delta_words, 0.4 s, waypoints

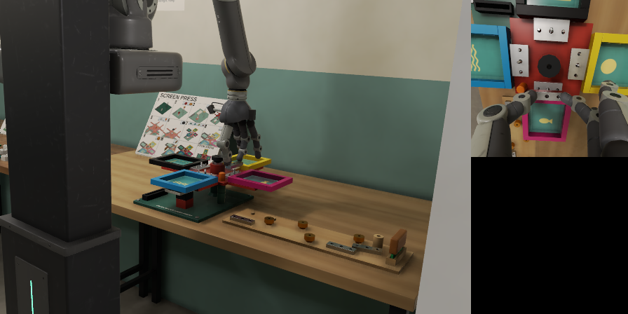R 12 322 1406, 0 100 0, 55 0 84, 44, tips 0 -36 176, 30 103 173, 0 31 178, -30 95 176. Base. Camera 1267, 1 22 97, 100 -5 0

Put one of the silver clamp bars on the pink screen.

R down 6 cw 1 close 15t500511497i500506496m500484496r500500500
